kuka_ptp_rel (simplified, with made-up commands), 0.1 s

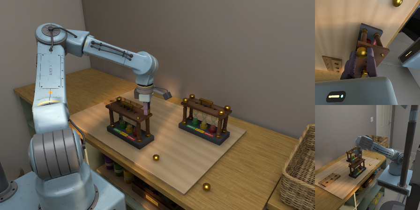R joints -64 58 -87 122 39 84 163, 461 66 165, 0 0 -100, -87 -49 0, 25. Torso joints 571. Base. Camera -135 -514 614, 67 59 -45, 65 -76 -1

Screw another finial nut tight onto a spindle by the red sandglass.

PTP_REL {A1 -0.05, A2 -0.02, A3 -0.06, A4 0.11, A5 0.16, A6 -0.02, A7 0.02}
GRIP(35.9)
